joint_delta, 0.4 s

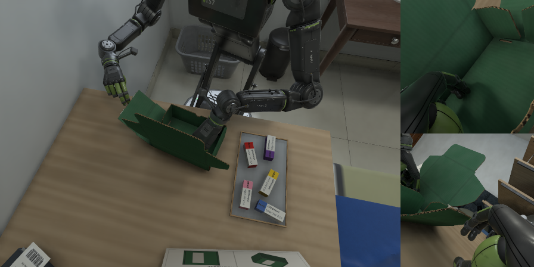R joints -5 31 4 100 102 -49 -72, 456 -219 78, 44 51 -74, 49 55 67, 34, tips 15 23 124, 24 72 125, 6 72 125, -10 40 66, -21 39 60. L joints 25 33 -47 109 21 -69 35, 459 113 16, 1 -1 -100, -95 31 -1, 76, tips 14 1 124, 24 -90 125, 6 -90 125, -10 -41 61, -21 -40 55. Torso joints 434. Base. Camera 778 271 798, -41 -20 -89, -48 88 2

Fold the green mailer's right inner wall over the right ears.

R518503461528461511546481t501511498i499493499m500493498r500500498l500500498 L486501495487489520501497t501496501i500499500m501500501r500500502l500500502
